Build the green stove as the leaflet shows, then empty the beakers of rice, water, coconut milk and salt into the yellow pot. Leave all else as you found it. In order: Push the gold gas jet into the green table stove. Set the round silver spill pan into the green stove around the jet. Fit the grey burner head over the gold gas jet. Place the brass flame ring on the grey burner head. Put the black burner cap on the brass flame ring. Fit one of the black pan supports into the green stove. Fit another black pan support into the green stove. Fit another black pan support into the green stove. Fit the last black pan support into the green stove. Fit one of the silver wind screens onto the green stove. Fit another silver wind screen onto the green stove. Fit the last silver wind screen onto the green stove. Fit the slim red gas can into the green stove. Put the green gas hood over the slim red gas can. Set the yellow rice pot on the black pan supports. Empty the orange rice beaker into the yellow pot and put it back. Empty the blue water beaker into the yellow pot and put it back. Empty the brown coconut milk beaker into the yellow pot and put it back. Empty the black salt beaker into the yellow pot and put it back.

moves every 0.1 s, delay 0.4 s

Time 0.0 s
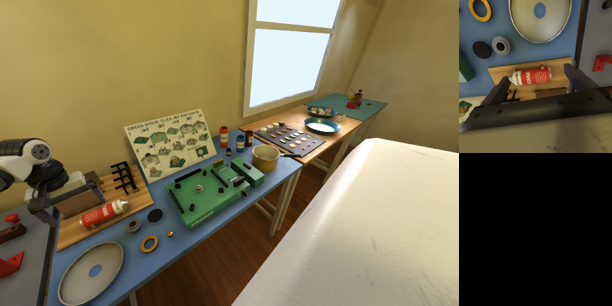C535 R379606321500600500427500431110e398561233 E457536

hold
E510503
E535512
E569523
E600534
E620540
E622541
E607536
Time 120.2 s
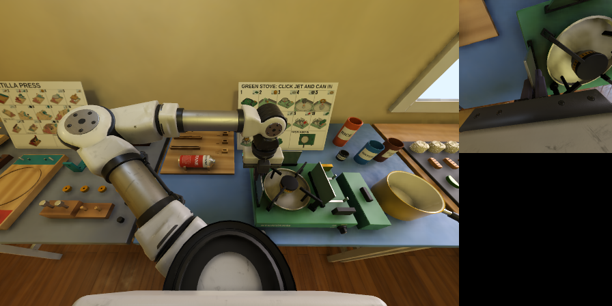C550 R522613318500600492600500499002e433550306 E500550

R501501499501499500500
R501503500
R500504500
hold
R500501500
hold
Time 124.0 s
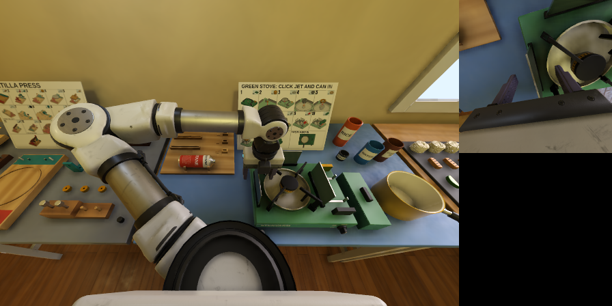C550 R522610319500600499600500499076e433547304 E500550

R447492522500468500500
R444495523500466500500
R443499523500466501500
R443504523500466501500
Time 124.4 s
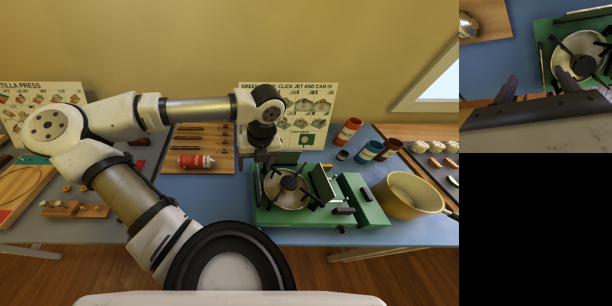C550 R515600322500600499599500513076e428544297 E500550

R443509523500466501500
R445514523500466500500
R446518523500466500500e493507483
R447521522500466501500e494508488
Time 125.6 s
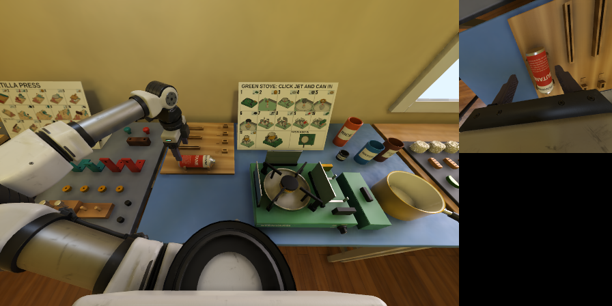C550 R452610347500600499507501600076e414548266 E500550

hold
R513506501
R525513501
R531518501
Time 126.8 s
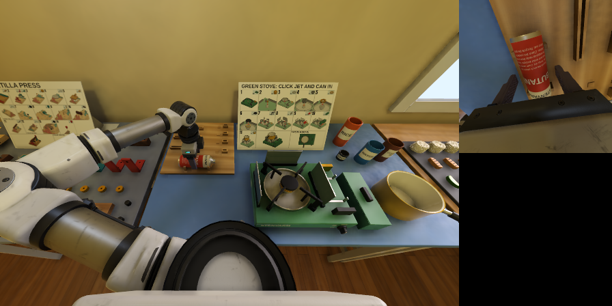C550 R462628349500600500500500600076e414553274 E500550

hold
R500500500
R500500500500500500460
R500500500500500500460
R500500500500500500460
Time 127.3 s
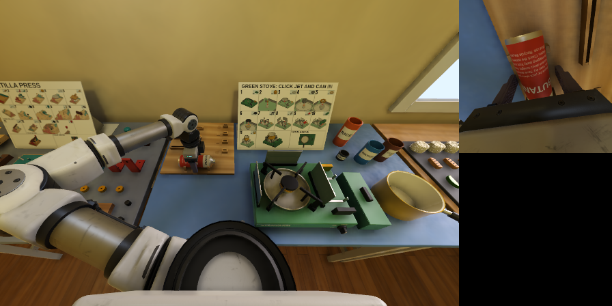C550 R462632349500600500500500600076e414556275 E500550

R500500500500500500460
R500500500500500500460
R500500500500500500490
R500500500500500500490
R500500500500500500490
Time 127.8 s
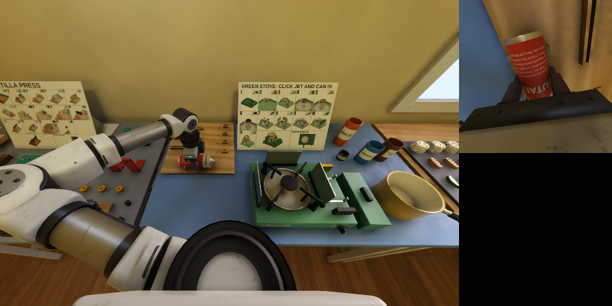C550 R462632349500600500500500600051e414556275 E500550

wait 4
R500493500
R500485500
R500478500
R502475499500502500500e501492497
R512473497500513500500
R525472493500526500500
R536469490500536500500
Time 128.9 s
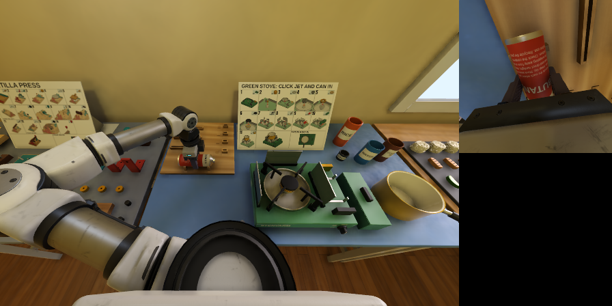C550 R462630349500600500500500600051e414554274 E500550

R542465489500542500500
R544463488500544500500
R544462488500544500500e510495521
R543462488500544500500e512496524
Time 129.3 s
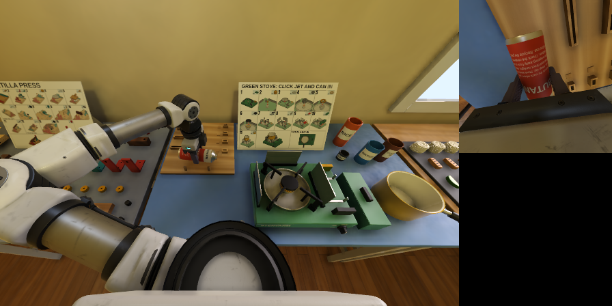C550 R467619347500600500519500598051e415551274 E500550

R543463488500545500500
R544466488500545500500
R546469488500545500500
R547473487500544500500
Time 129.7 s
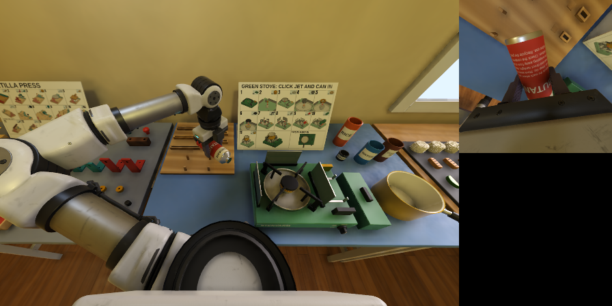C550 R485603343500600500573500568051e419546281 E500550

R549477487500544500500
R551482486500545500500
R552487486500545500500
R554492485500544500500e543505541
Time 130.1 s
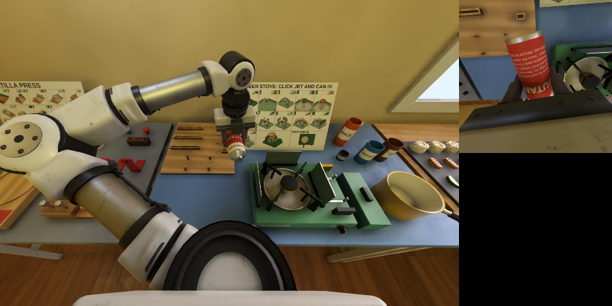C550 R502590338500600500599500517051e426544293 E500550

R555496485500544500500
R556498485500545500500
R557499485500545500500
R557500484500544499500
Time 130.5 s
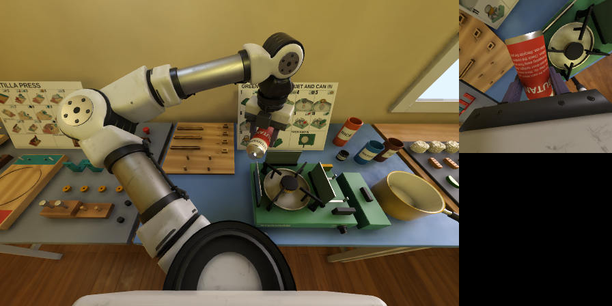C550 R525581332500600500584501445051e440542309 E500550

R556500484500544499500
R554501485500545500500e555497515
R552504486500545500500e552494509
R546510487500544499500e547505508
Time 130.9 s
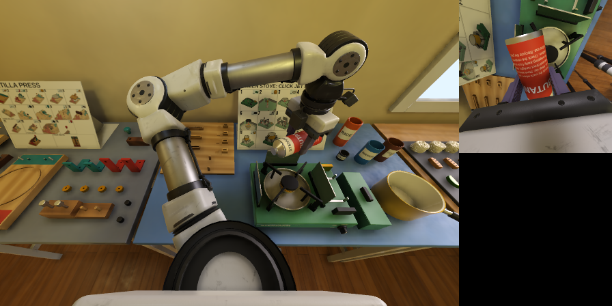C550 R546580326499600500540500409051e462544325 E500550

R540517489500544499500
R533525492500545499500e531511505
R526531493501545500500e523509503
R517538495501544499500e515520505
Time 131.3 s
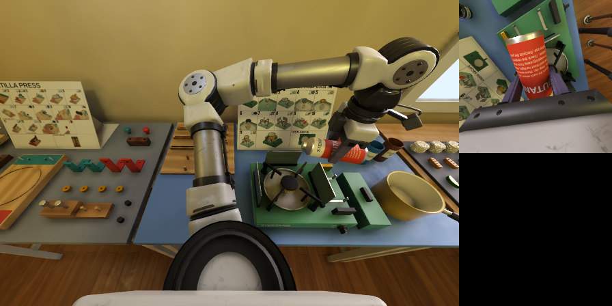C550 R572581319499600500468499405051e486544332 E500550

R510544496500543499500
R505543498500537500500
R501536499500530500500
R500525499500517500500
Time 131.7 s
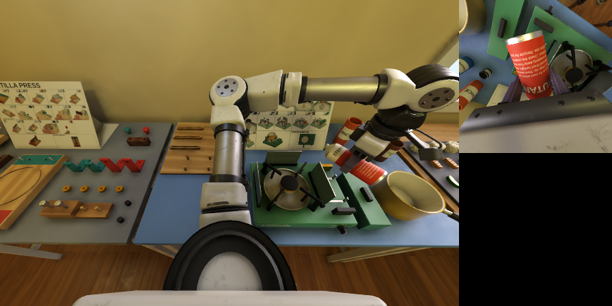C550 R587591315500600500417500444051e501549335 E500550

R499515500
R500506500
hold
R500499500
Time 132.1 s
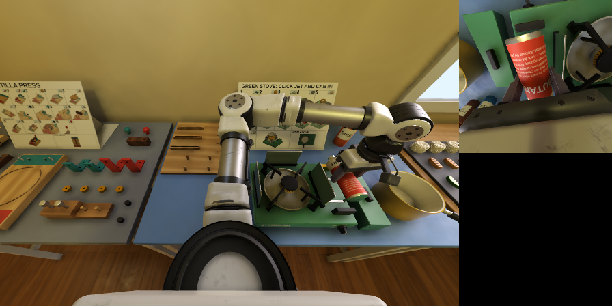C550 R590608314500600500400500495051e503561337 E500550

hold
hold
R500500499
R500502499500500499500
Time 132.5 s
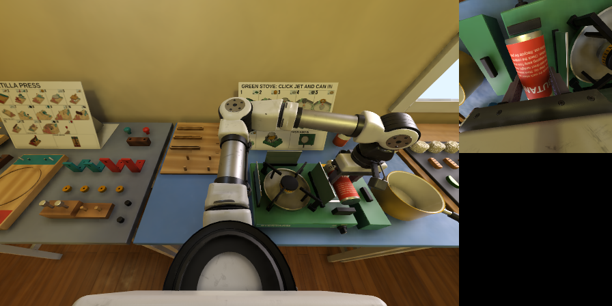C550 R590613314500600500400500500051e503563337 E500550

R500505499
R500506500
R500506500
R500505500
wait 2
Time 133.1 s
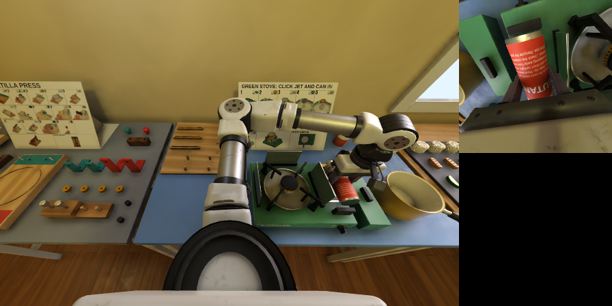C550 R590613314501600500400501500051e503564337 E500550

hold
R500506500
R500513500
R500516499
